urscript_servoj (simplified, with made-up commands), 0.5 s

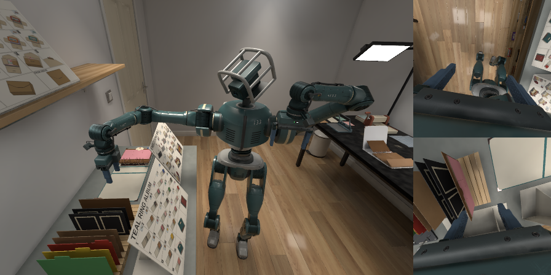R joints 119 75 -111 75 -85 100 -100, 436 -547 1103, -1 -1 -100, -99 -16 2, 66. L joints 152 42 -111 112 139 -97 64, 315 164 1269, 0 0 -100, 0 -100 0, 110. Torso joints 443. Base. Camera 983 -58 1649, -86 -13 -50, -16 99 2
right: servoj([2.0834, 1.3021, -1.9331, 1.3109, -1.4878, 1.7461, -1.7434])
right: rq_move(102)
left: servoj([2.6494, 0.7387, -1.9349, 1.9529, 2.4249, -1.6847, 1.1175])
left: rq_move(0)
set_torso([0.443])
set_base([0.000, 0.000, 0.0000])

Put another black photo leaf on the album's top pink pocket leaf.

right: servoj([2.0815, 1.2988, -1.9335, 1.3091, -1.4872, 1.7440, -1.7415])
left: servoj([2.6459, 0.7397, -1.9373, 1.9498, 2.4218, -1.6855, 1.1130])
set_base([0.017, 0.008, 0.0433])
